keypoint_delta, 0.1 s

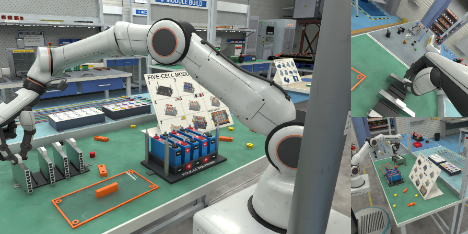R -457 337 690, 0 100 0, -70 0 -71, 5, tips 21 53 177, 34 79 179, 8 80 178, -14 57 91, -30 56 82. Base. Camera 438, 0 30 95, 100 -1 0

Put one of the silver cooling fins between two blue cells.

R500490501495501496503501504t505541481i495477490m499481490r500500496l501501496 B500500500
